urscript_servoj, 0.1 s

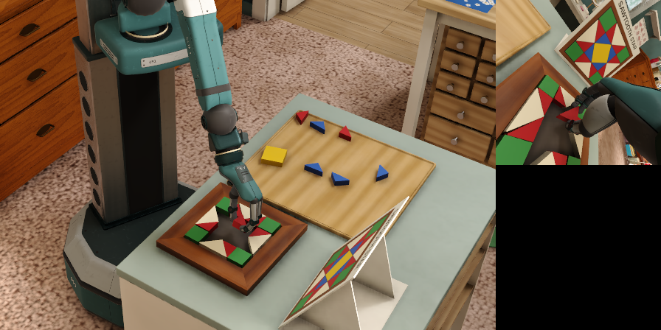R joints 6 44 102 -7 -22, 673 -63 69, 7 -24 -97, 98 20 2, 25, tips 15 27 124, 24 67 126, 6 66 125. Torso joints 644. Base. Camera 1789 -756 1352, -64 41 -65, 51 86 4
servoj([0.1044, 0.7720, 1.7765, -0.1160, -0.3914])
rq_move(189)
set_thumb([0.015, 0.027, 0.124])
set_index([0.024, 0.067, 0.126])
set_middle([0.006, 0.066, 0.125])
set_torso([0.644])
set_base([0.000, 0.000, 0.0000])

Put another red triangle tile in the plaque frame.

servoj([0.1322, 0.7895, 1.7682, -0.1241, -0.4135])
rq_move(230)
set_thumb([0.015, 0.032, 0.124])
set_index([0.023, 0.064, 0.125])
set_middle([0.006, 0.065, 0.125])
set_base([0.000, 0.000, 0.0005])
